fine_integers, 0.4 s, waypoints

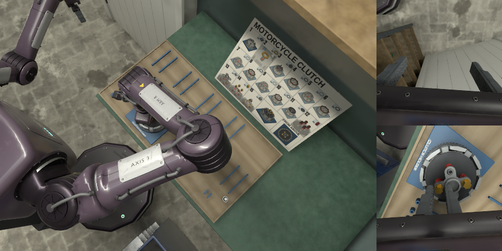R 372 -135 112, 0 0 -100, 89 45 0, 19. L 545 371 127, 0 1 -100, 50 87 0, 110. Base. Camera 221 -412 1056, 21 15 -97, 60 -80 1
37205,-13522,11184,16461,26745,51,1890,54526,37052,12659,-8134,-30325,-77,11000,0,0,0

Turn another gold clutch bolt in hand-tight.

37183,-13482,11107,12403,28862,20,0,54512,37012,12651,-8133,-30322,-96,11000,-8,2,0
